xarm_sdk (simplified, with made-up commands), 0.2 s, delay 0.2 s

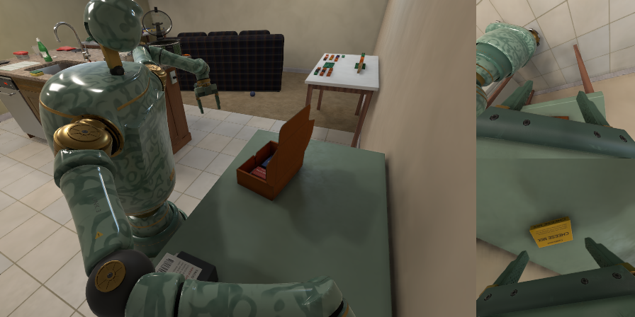R 592 -486 74, 27 19 -94, -55 83 1, 110. L 260 466 133, 17 -31 -94, 88 47 0, 86. Base. Camera 440 -650 638, -3 80 -60, 100 1 -5
right.set_servo_cartesian([592.4, -486.1, 74.4, 179.5, 19.3, -146.8])
right.set_gripper_position(848)
left.set_servo_cartesian([260.2, 465.7, 133.0, 179.9, 20.6, 118.1])
left.set_gripper_position(666)
base.move(0.0, 0.0, 0.0)

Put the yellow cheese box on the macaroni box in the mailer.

right.set_servo_cartesian([593.1, -483.8, 61.1, 179.8, 19.4, -146.8])
left.set_servo_cartesian([260.1, 465.8, 133.0, 179.9, 20.6, 118.1])
base.move(0.1, -0.2, 0.0)
